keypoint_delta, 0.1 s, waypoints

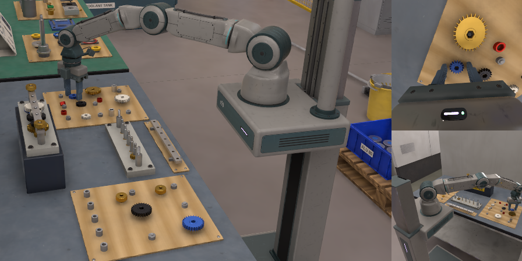R -409 856 1908, -1 100 1, 81 1 -58, 48. Base. Camera 870, 2 46 89, 100 -5 0

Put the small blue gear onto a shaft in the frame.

R500500499532501477467500524 B500500500
